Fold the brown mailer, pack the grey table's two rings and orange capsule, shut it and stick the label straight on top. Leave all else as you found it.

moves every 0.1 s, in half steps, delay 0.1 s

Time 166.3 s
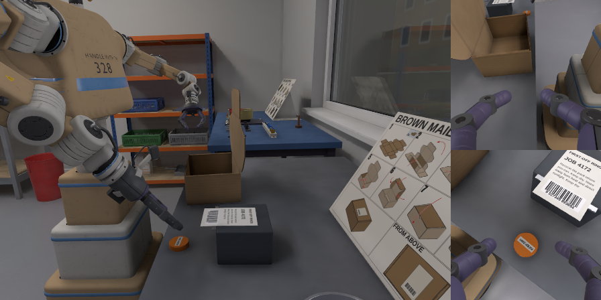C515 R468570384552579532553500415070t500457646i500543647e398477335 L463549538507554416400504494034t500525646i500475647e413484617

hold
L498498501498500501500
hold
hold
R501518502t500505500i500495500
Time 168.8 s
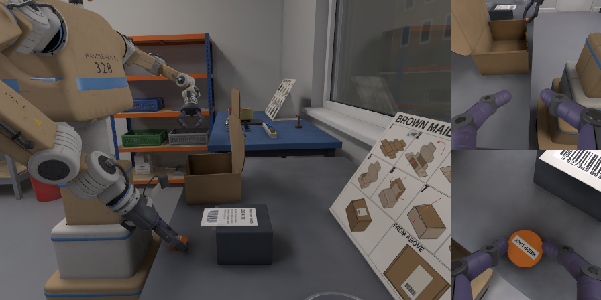C515 R471586386553579532552500415037t500472645i500526646e406488338 L462549540506550414400500493034t500525646i500475647e410482618

R497450503500498500500
R503434530501486498500
R508432556505472496500t500511497i500484495
R511432567505464494500t500513497i500481495
R514432569507460494500t500515496i500479494e523484501
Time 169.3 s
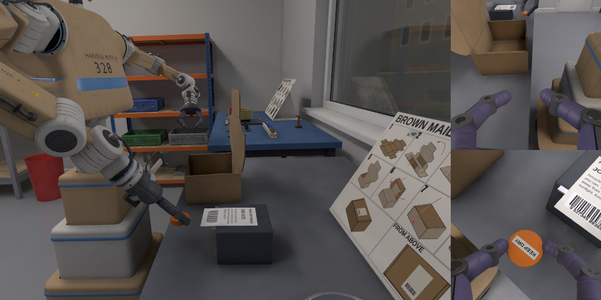C515 R472572394549577541564500423038t500472646i500526646e404483337 L462549540506550414400500493034t500525646i500475647e410482618

R521440563507460496500t500517495i500476492
R528448561507458496500
R528468575503462497500
R528484590500470500500t500514496i500479493
R528492596498474501500t500508498i500487497
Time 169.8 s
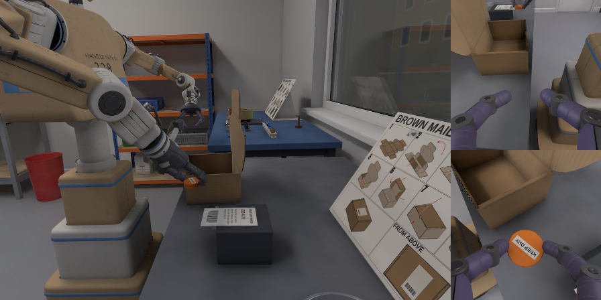C515 R478560414534573559587500450037t500472646i500526646e415482339 L462549540506550414400500493034t500525646i500475647e410482618

R527492598498474501500t500507499i500489498
R527492598498474501500i500489497
R527492598498476501500e586510566
R519496599500482500500e574510566
R507500600502488499500t500509497i500486496e558518564
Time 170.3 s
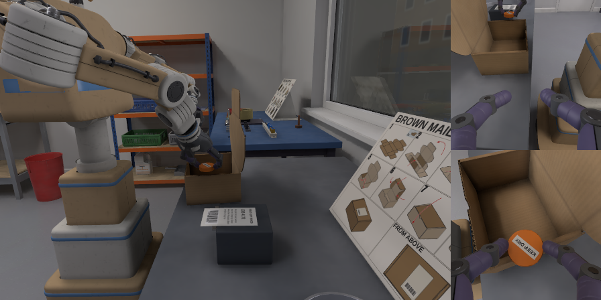C515 R485559441519574564596500471038t500472646i500527646e437487353 L462549540506550414400500493034t500525646i500475647e410482618

R498504601504492499500t500511497i500484496e548524565
R497508595504496499500t500513496i500482494e540528565
R497522574499498498500t500514496i500479493e532526559
R498538549496500499500t500516495i500477492e523522550
R499554525492500500500i500476492
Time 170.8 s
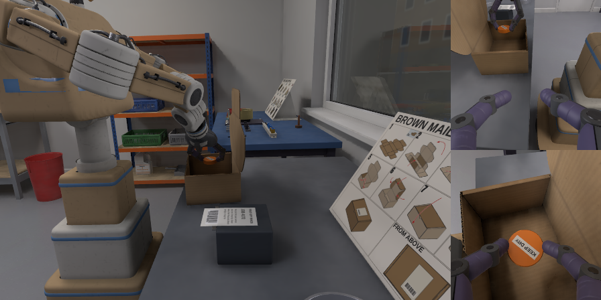C515 R486563465515574566597500477038t500472646i500526646e450493370 L462549540506550414400500493034t500525646i500475647e410482618

R500564506490500501500t500516495
R501564502490500501500
R500560500490500503500
R500550500
R498540501
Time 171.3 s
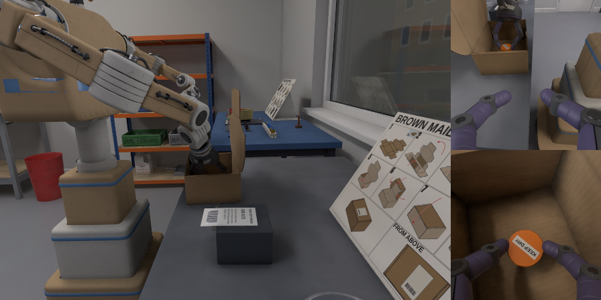C515 R486580467513579559597501477037t500472646i500526646e452500381 L462549540506550414400500493034t500525646i500475647e410482618

R498522499498502499500
R498504499t500514496i500479493
Rt500508498i500487497
Rt500507498i500489497
hold
hold
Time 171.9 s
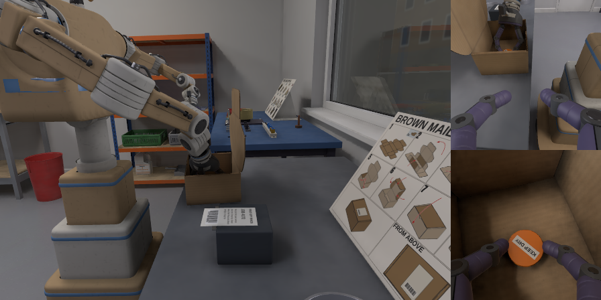C515 R486585468514580558597500476038t500472646i500527646e452503383 L462549540506550414400500493034t500525646i500475647e410482618

R499496496
hold
R499496496
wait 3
Rt500504499i500494499
Rt500499500i500499500
Rt500498500i500502500
Rt500496500i500504500
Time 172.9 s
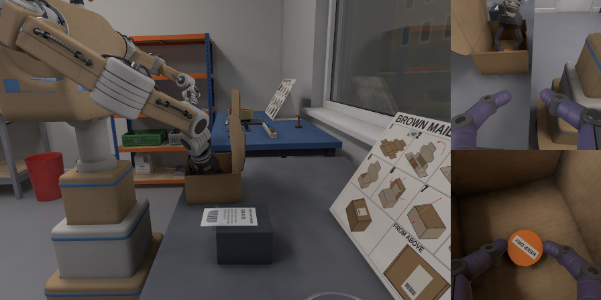C515 R486585467514580558597500476041t500470646i500527647e451503383 L462549540506550414400500493034t500525646i500475647e410482618

Rt500493500i500509500
hold
Rt500497500i500505500
hold
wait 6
R499480498504500499500
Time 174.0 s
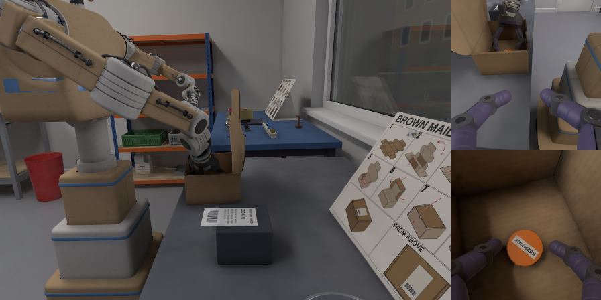C515 R486585467514580558597500476056t500464646i500536647e451503383 L462549540506550414400500493034t500525646i500475647e410482618

R503450495508500498500e504476478
R504428493510500497500e504466470
R503422495512500499500e501468468
R501420489514500498500
R497428476513502496500
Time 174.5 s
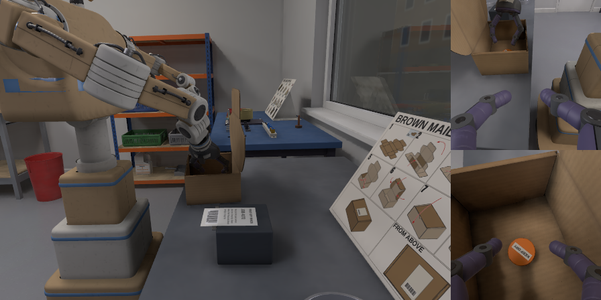C515 R487571466516576564597500476056t500464646i500536647e452497376 L462549540506550414400500493034t500525646i500475647e410482618

R486438452515510495500
R474454424517518495500
R466462406519522494500
R463464396521524494500e397482403
R472472419517518493500
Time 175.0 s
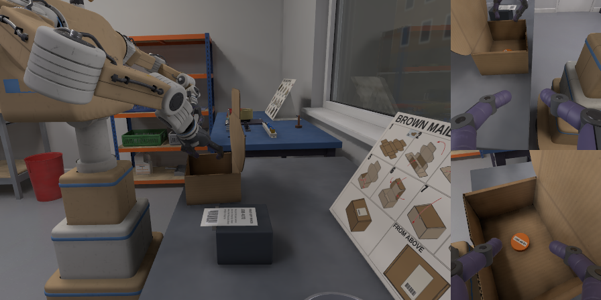C515 R483556452527565571594499465056t500464646i500536647e437493356 L462549540506550413400500493034t500525646i500475647e410482618

R485486463
R495496491504502499500
hold
hold
B501496501
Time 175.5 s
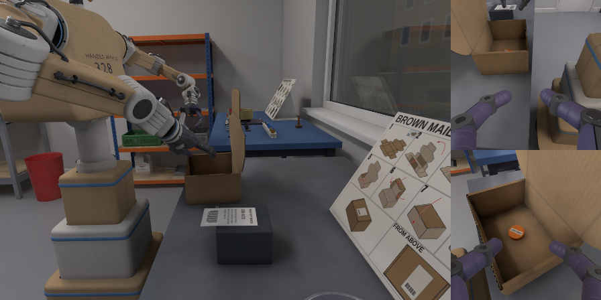C515 R480552441535559573590500457056t500464646i500536647e426491347 L462549540506550414400500493034t500525646i500475647e410482618

R498498499 B504484504
B507469508
B510458510
B512451512
B512452511
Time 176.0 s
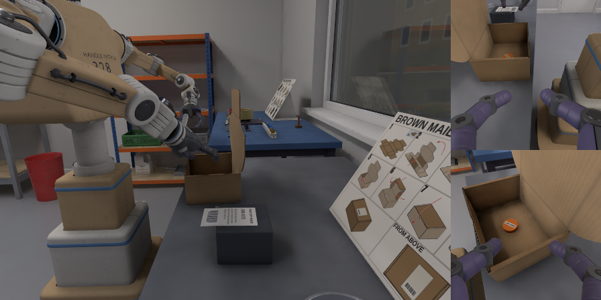C515 R483552432533559574591500459056t500464646i500536647e431490336 L463549530508550414400500491034t500525646i500475647e410482606

B510460509
B506475506
B502489503
hold
hold
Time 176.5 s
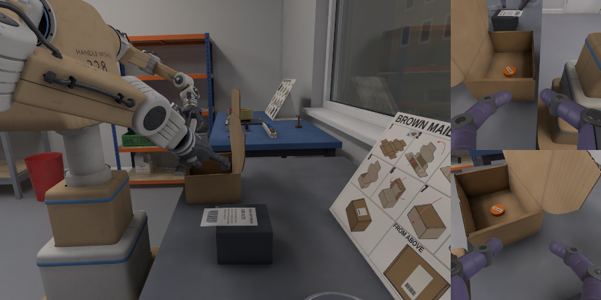C515 R489553416531558575592500462056t500464646i500536647e439491320 L466548515510550414401500488034t500525646i500475647e410482590

hold
hold
hold
hold
hold
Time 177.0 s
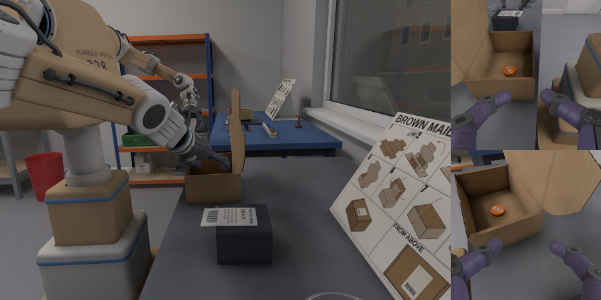C515 R489553417531559575592500461056t500464646i500536647e439491320 L466549515510550414401500488034t500525646i500475647e410482590

Rt500499500i500501500
Rt500486501i500514501
Rt500463498i500538498
Rt500446487i500551489
Rt500454481i500548482
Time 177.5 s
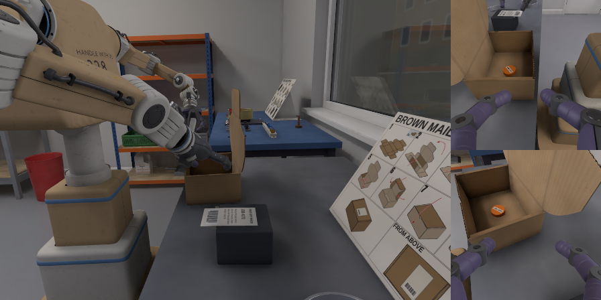C515 R489552417531559575592500461087t500447647i500551648e439491320 L466549515510550414401500488034t500525646i500475647e410482590

Rt500472484i500533483
Rt500488491
Rt500491493i500507495
Rt500497496
Rt500499498
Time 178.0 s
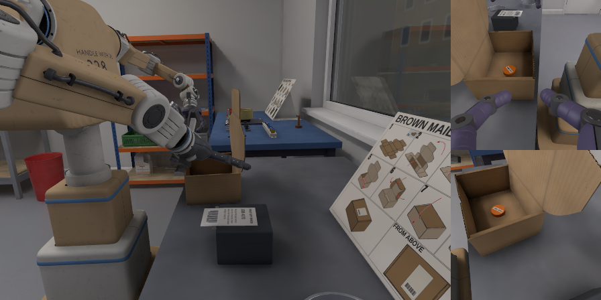C515 R489552417531559575592500461126t500399628i500602629e439491320 L466549515510550414401500488034t500525646i500475647e410482590

R499500484500502500500t500505503i500495503
R502504435497506503500t500505504
R503506391493510504500t500505504i500494503
R505508374493512506500t500500501i500499501
R506510371493514506500t500507504i500489507
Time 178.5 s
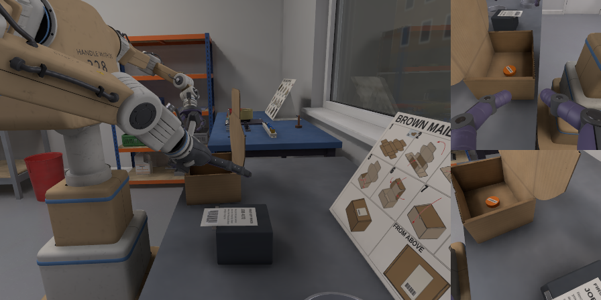C515 R489554405533561572591500458126t500404631i500596632e433487315 L466549515510550414401500488034t500525646i500475647e410482590

R506510373493514506500t500501501i500498502
R505510374493512504500t500507504i500488507
R505510374491512505500t500499500i500502498
R506510373492514507500i500503497
R507510375493514506500
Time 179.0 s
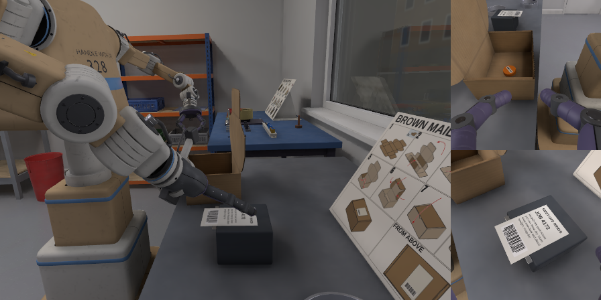C515 R491557370538567563585501447126t500409634i500587638e419479309 L466549515510550414401500488034t500525646i500475647e410482590

R506510373493512504500
R505510376492512507500
R505510376492514507500
R506510373491514505500
R505510376491514505500
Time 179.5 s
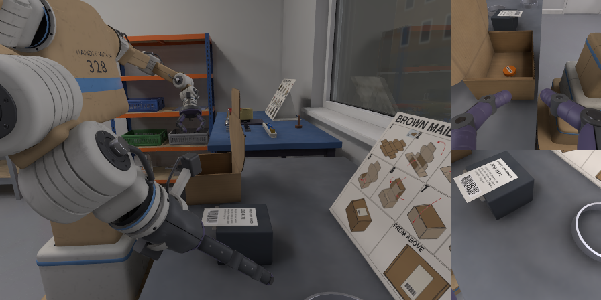C515 R493560336541573554578503437126t500407633i500593634e416477308 L466549515510550414401500488034t500525646i500475647e410482590

R502510379492516507500e534510511
R494516387492522507500e528510509
R476524399491534505500
R457534410493546504500
R448534415493552504500
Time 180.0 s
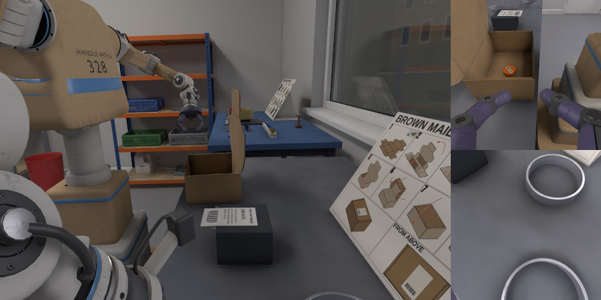C515 R492565304546579541564502423126t500407633i500593634e420479309 L466549515510550414401500488034t500525646i500475647e410482590

R454528430494546502500
R474514462496526499500
hold
hold
R499496502500502500500
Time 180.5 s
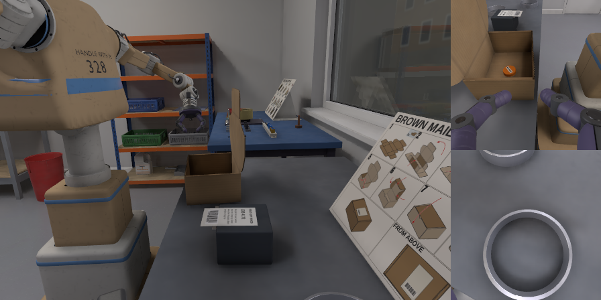C515 R484572289554581523538500408126t500407633i500593634e413479308 L466549515510550414401500488034t500525646i500475647e410483590

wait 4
R499498502
hold
R499498502
R499498502
hold
Rt500502502i500497503
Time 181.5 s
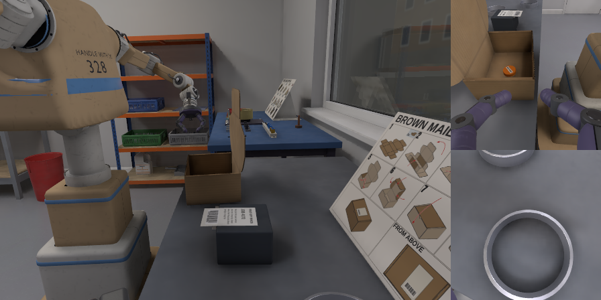C515 R484572289555581522537500407126t500407633i500593634e413479308 L466549515510550414401500488034t500525646i500475647e410482590

R498514501t500505504i500494504
R498538499t500505504i500495504
R499552496t500505504i500494504
R499554496t500505503
R498538499t500505503i500492504
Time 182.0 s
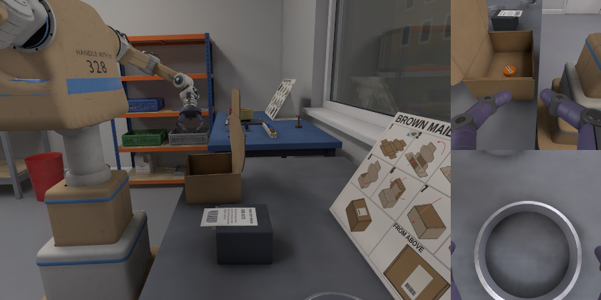C515 R484581288554581523538501407126t500413638i500586639e416485309 L466549515510550414401500488034t500525646i500475647e410482590

Rt500501501i500499501
Rt500504502i500493503
Rt500499500i500502499
R498498501t500501501i500500501
Rt500510506i500492505
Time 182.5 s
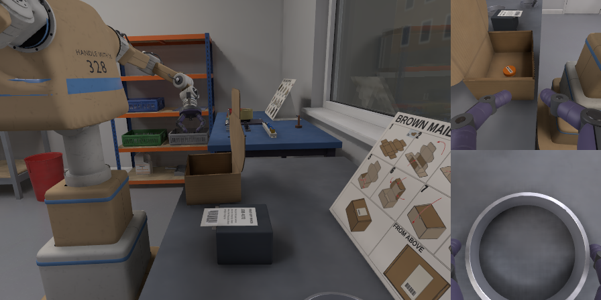C515 R484584288555581522538500407126t500416641i500581642e418490311 L466549515510550414401500488034t500525646i500475647e410482590

Rt500513505
Rt500512504i500488504
Rt500503501i500498501
Rt500507503i500480506
Rt500519506i500462508
Rt500527506i500451507
Rt500528506i500454506
Rt500536507i500449505
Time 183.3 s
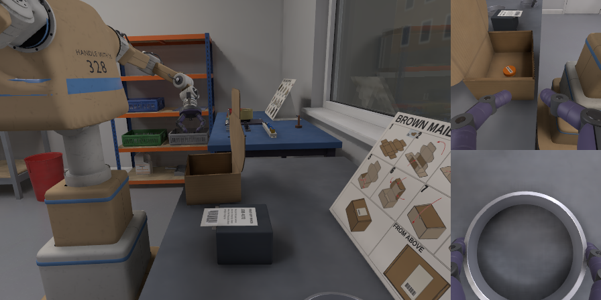C515 R484584288555581522538500407126t500425645i500574646e418490311 L466549515510550414401500488034t500525646i500475647e410482590

Rt500535507
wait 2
R499470502
R498438507500498500500
R497412520500496500500
R496398535500494500500
R493392542500492500500
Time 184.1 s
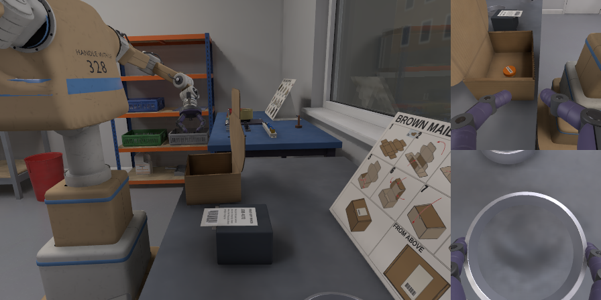C515 R484571291554581523539500408126t500426646i500574646e413480308 L466548515510550414401500488034t500525646i500475647e410482590

R494392543502488499500
R498404549502484499500
R500426558502478499500
R507460575504466499500
R512488592505454496500
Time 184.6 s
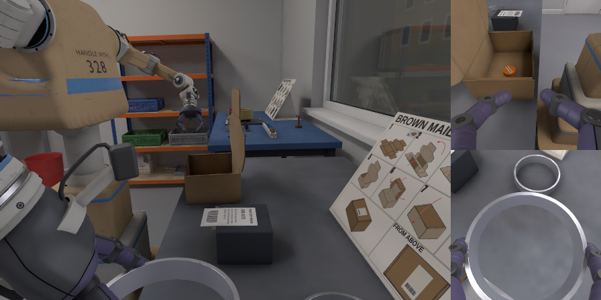C515 R483548305550581531552500415126t500426646i500574646e402465306 L466549515510550414401500488034t500525646i500475647e410483590

R515502600505448496500
R515504600506448498500
R513506600504448499500
R513504600504448499500
R513504602504448499500
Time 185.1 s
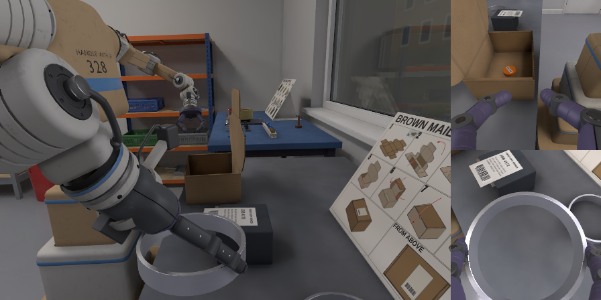C515 R487550331532578553585501447126t500426646i500574646e412472307 L466549515510550414401500488034t500525646i500475647e410482590

R515504602504450499500
R515504602503450497500
R515504602504450499500
R514504604504452499500e591514548
R510504604504462499500e573504543
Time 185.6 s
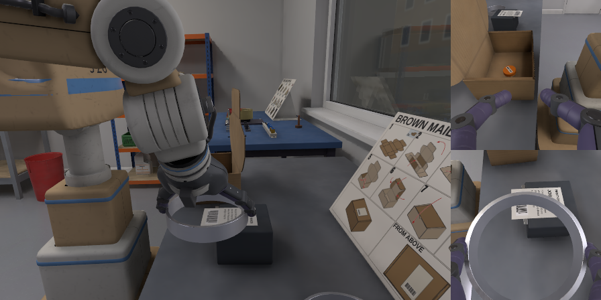C515 R491552359505576565600501492126t500426646i500574646e433483314 L466549515510550414401500488034t500525646i500475647e410482590

R501502602503488497500e526514517
R490500607505512496500e484528496
R485496606506524498500
R486494608506528498500
R488494610508528498500
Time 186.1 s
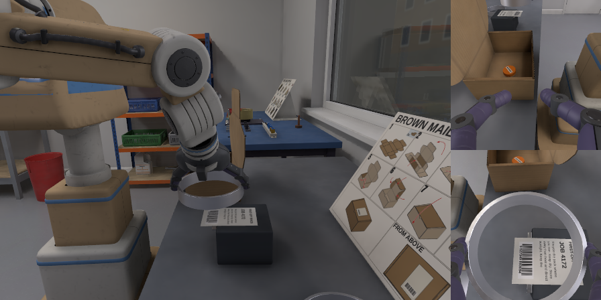C515 R490553388505574567600499493126t500426646i500574646e438487318 L465549515510550414401500488034t500525646i500475647e410482590

R488494610510528497500
R488494610508528498500
R488494610508528498500
R488494610508528498500
R487494610508526498500
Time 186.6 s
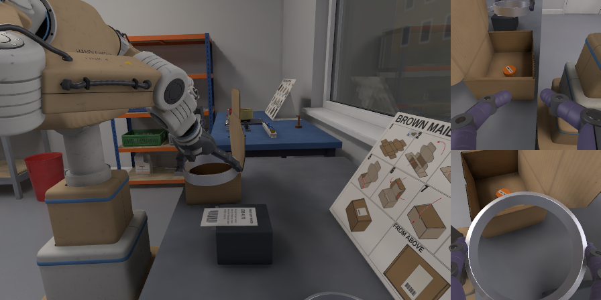C515 R488553418523570568595499469126t500426646i500574646e440498324 L466549515510550414401500488034t500525646i500475647e410482590

R487494610506526498500e537552568
R488496608507526496500e536552579
R492498607511524495500
R494504606515520494500
R494506608516518491500
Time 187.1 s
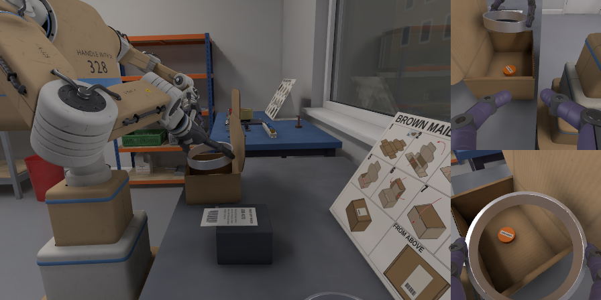C515 R486553447539564566586499450126t500426646i500574646e448512343 L466549515510550414401500488034t500525646i500475647e410482590

R494512600514516492500e475562585
R497534559501510502500
R500560521485506513500
R502572501478502517500
R504570499478502517500
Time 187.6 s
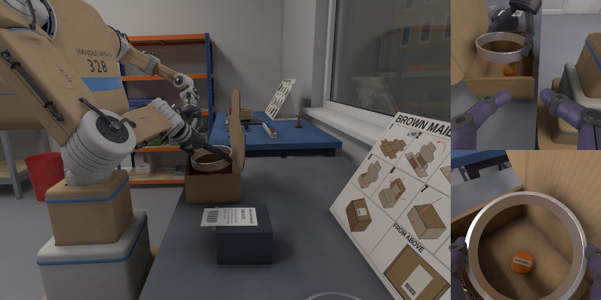C515 R486563465543566561582500442126t500426646i500574646e446525363 L466549515510550414401500488034t500525646i500475647e410482590

R502566501477502515500e491518555
R501564502479500514500e487520556
R498556501486500510500e495510539
R500542500491500505500
R499524498
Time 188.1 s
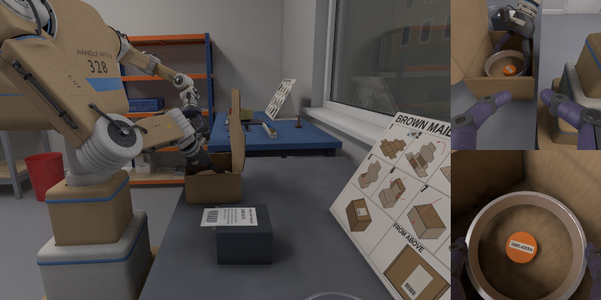C515 R487581466535580549581500442126t500426646i500574646e445528375 L466549515510550414401500488034t500525646i500475647e410482590

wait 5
Rt500517505i500475506
R498498499500500500500t500501500i500500501
Rt500498499i500502500
Rt500496498i500503499
Rt500491495i500507495
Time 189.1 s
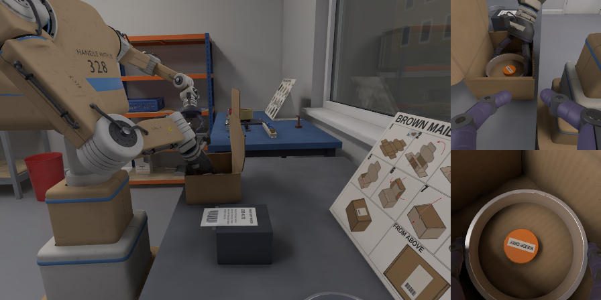C515 R487584466534581548581500442126t500424645i500578645e445528376 L466549515510550414401500488034t500525646i500475647e410482590

Ri500507495
Ri500505497
Rt500499500
Ri500500501
Ri500499501
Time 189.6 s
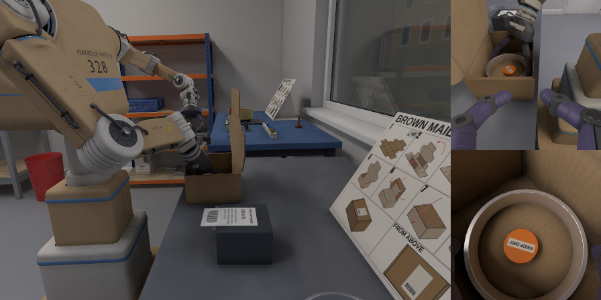C515 R487584466534581548581500442126t500416641i500584641e445528376 L466549515510550414401500488034t500525646i500475647e410482590

Rt500501500
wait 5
Rt500499500
hold
hold
hold
R497478497507500496500
R498442494519500486500
R497418490529500479500
R495412491533500478500e485498434
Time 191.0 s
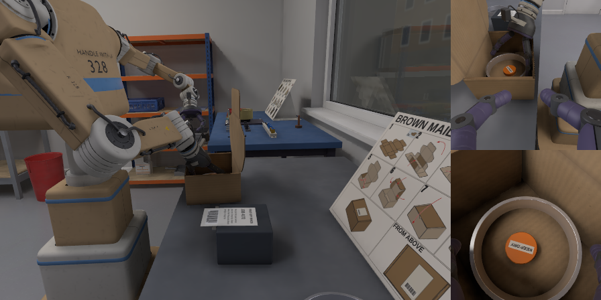C515 R487578466538576553581500442126t500416641i500584641e444528372 L466549515510550414401500488034t500525646i500475647e410482590

R493420477531502478500e480494431
R489430449527502479500
R484446417522504483500
R481460393519506486500
R477466380517508487500
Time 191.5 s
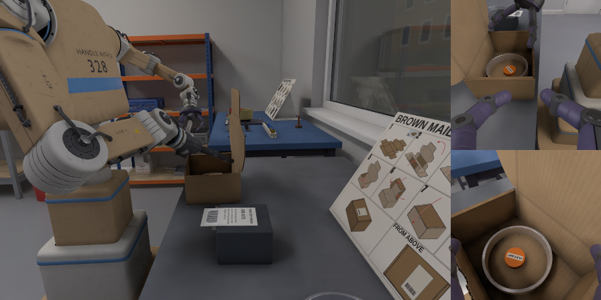C515 R485558455550553568580500440126t500416641i500583641e436527350 L466549515510550414401500488034t500525646i500475647e410482590

R477466373515508487500
R484474403512506490500
R492486452507504494500
hold
hold
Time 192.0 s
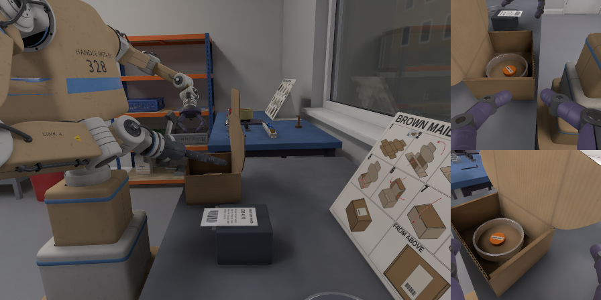C515 R481551430558541570577500436126t500416641i500583641e420517327 L466549515510550414401500488034t500525646i500475647e410482590

hold
hold
hold
R496498495
hold
hold
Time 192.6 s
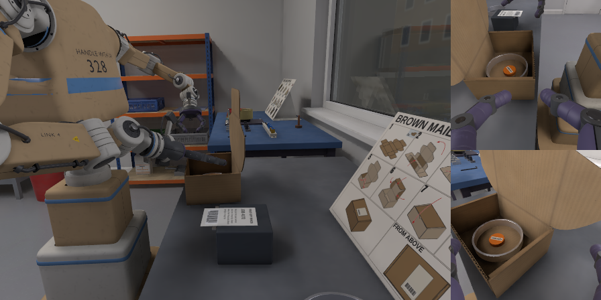C515 R481551430559541570577500436126t500416641i500583641e420517327 L466549515510550414401500488034t500525646i500475647e410482590

hold
R511506451497502503500t500490492i500510493e506462469
R524510403494504508500
R530512383495506510500
R528512383495506510500i500503497
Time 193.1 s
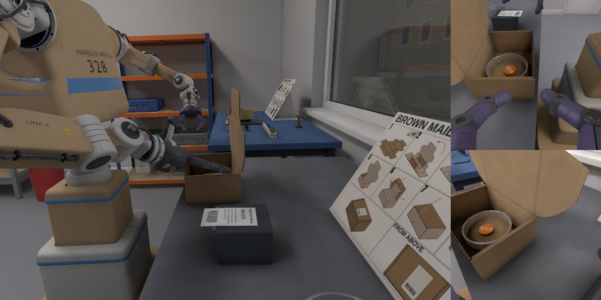C515 R484553417558545568575501434126t500408634i500591636e420509321 L466549515510550414401500488034t500525646i500475647e410482590

R527512388492506509500
R528512390492506509500
R530510389492506509500
R529510387492506509500
R529512385492506509500
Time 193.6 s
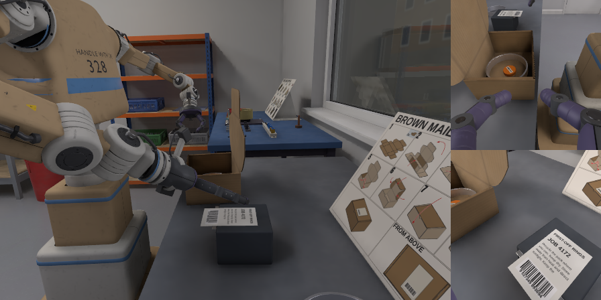C515 R492557386558554561571503430126t500406633i500593634e416492311 L466549515510550414401500488034t500525646i500475647e410482590

R527512388492506509500
R528512390492506509500
R531512387492508509500
R528512390492508509500
R528510390492506509500
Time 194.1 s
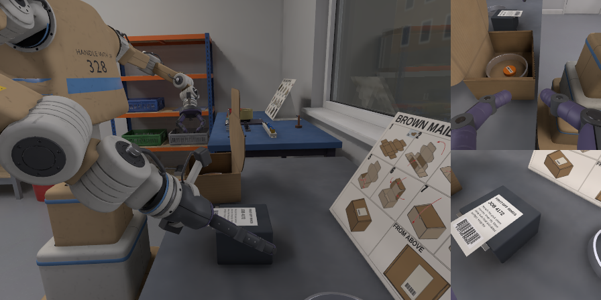C515 R500561355556562554567504426126t500406633i500593634e415484309 L466549515510550414401500488034t500525646i500475647e410482590

R530510389493506510500
R534512396493510510500
R554516430491522511500
R575518465489534512500e557526525
R588518487487542512500
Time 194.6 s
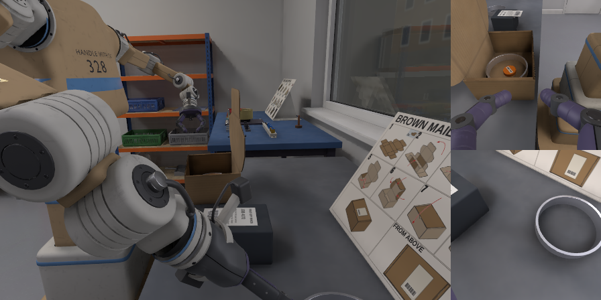C515 R512566331556571543557505418126t500406633i500593634e422488312 L466549515510550414401500488034t500525646i500475647e410482590

R593518491486546515500
R593520491486546515500
R587516491487542512500
R555510496492528507500
R517502501494510502500
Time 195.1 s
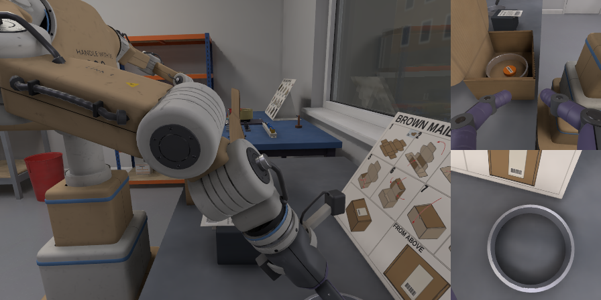C515 R536572327558580514522502402126t500406633i500593634e443495324 L466549515510550414401500488034t500525646i500475647e410482590

hold
hold
hold
hold
R499496502
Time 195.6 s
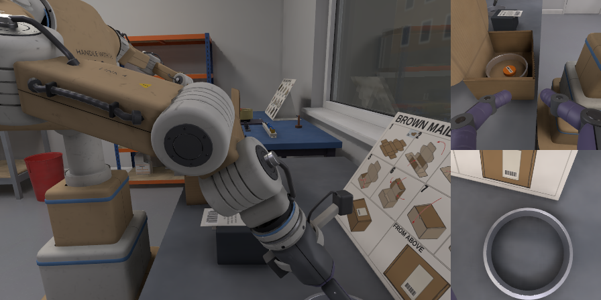C515 R537572327558581512520500402126t500406633i500593634e445496326 L466549515510550414401500488034t500525646i500475647e410482590

hold
hold
hold
R499520498t500505504i500495504
R501544496
R499556498t500505504i500496503
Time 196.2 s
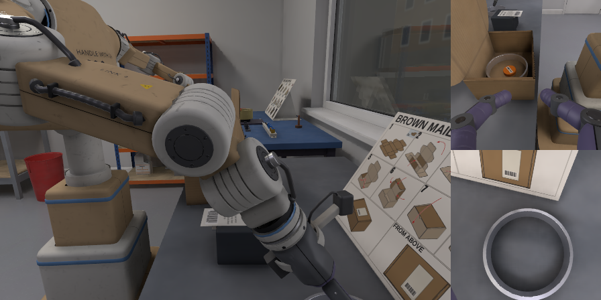C515 R537574326558581512520500402126t500407634i500592635e446496327 L466549515510550414401500488034t500525646i500475647e410482590

R498552499t500505504i500494504
R498530499t500502501i500494503
Rt500510505i500482508
R498496501t500505502i500493503
Rt500510505i500486506
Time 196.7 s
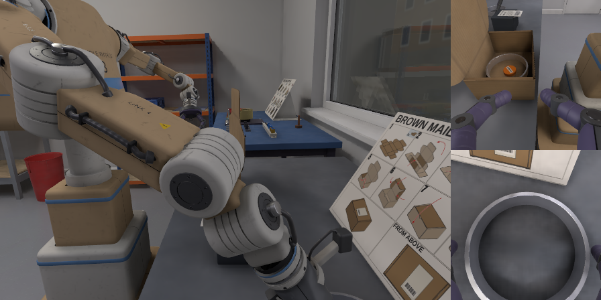C515 R537584326558581512520500402126t500416640i500581641e450501335 L466549515510550414401500488034t500525646i500475647e410482590

Rt500497499i500507498
Rt500495498i500510496
Rt500494497i500511495
Ri500504498
Rt500513506i500488506
